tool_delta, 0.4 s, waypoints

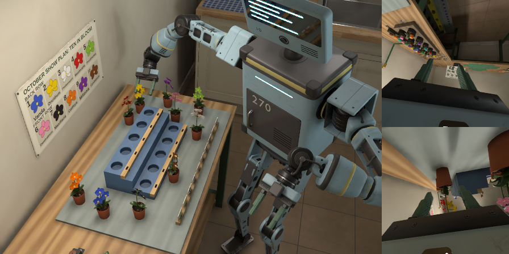R -212 1210 1620, -18 51 -84, 98 2 -19, 65. L 232 988 711, -52 66 -54, 72 0 -69, 59. Base. Camera 2124, 1 66 75, 100 -2 0

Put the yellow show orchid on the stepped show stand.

R505498569502500501500 L500500500 B500500500
